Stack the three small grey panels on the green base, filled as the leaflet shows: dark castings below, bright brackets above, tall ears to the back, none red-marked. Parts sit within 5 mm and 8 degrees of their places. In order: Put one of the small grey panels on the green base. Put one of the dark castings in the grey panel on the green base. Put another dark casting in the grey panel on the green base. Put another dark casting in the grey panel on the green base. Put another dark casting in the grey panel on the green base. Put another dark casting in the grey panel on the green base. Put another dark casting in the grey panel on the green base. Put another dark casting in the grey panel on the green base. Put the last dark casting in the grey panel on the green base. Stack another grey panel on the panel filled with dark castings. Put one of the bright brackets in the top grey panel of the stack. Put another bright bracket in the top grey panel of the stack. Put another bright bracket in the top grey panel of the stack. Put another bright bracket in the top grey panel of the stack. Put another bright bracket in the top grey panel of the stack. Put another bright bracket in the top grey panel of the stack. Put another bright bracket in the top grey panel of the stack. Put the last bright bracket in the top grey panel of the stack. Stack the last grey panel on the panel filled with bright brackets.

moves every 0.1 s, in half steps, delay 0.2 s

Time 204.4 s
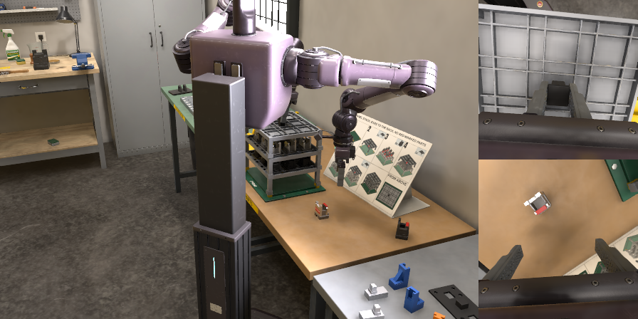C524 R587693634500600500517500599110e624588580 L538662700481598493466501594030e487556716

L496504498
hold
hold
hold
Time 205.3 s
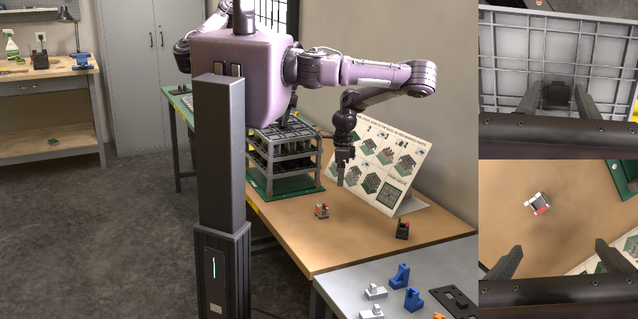C524 R587693634500600500517501599110e624588580 L538663700482598493466500594050e486556716

L475420520500500500540e463450489
L453432541500500500540e444458498
L432454560498500502540e433472507
L423468573498500500540e429478509
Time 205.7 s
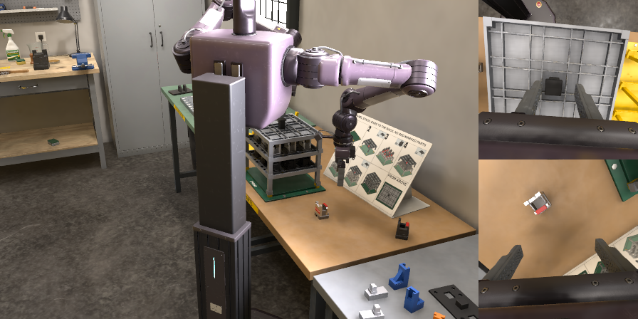C524 R587693634500600500517500599110e624588580 L536651702482598494466500594050e481548715

L421476575500500500540
L425478569502500500532
L434480560
L451484545500500502500
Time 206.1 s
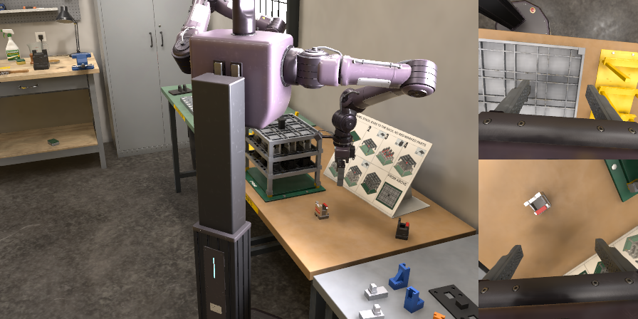C524 R586693634500600500517501599110e624588580 L519642719482598493466501594090e460543717

L468488528
L483494513
L494498504
hold
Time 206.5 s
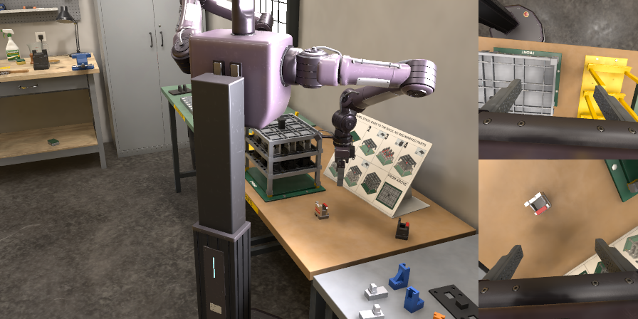C524 R587693634500600500517500599110e624588580 L510639728482598493466501594110e454542717

hold
hold
hold
hold
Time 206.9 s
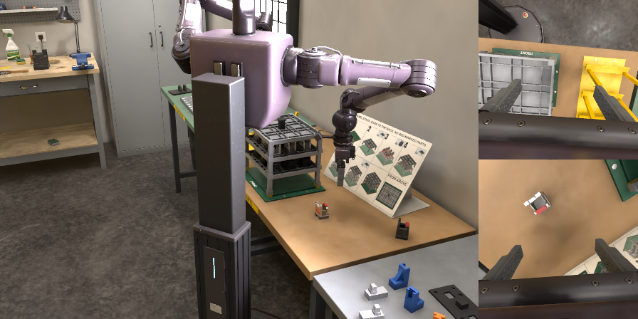C524 R587693634500600500517500599110e624588580 L510639728481598493466500594110e455542717

hold
hold
hold
hold
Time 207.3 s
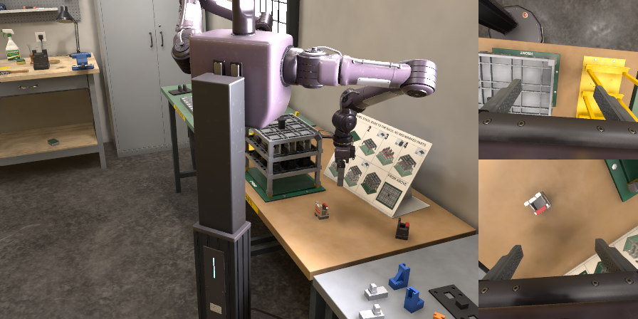C524 R587693634500600500517500599110e624588580 L510639728481598493466500594110e455542717

hold
hold
hold
hold
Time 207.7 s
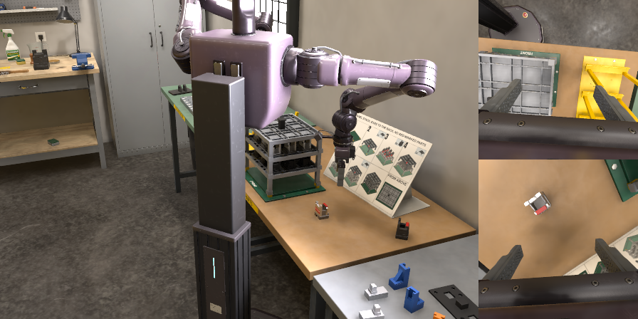C524 R587693634500600500517500599110e624588580 L510639728481598493466500594110e455542717

done
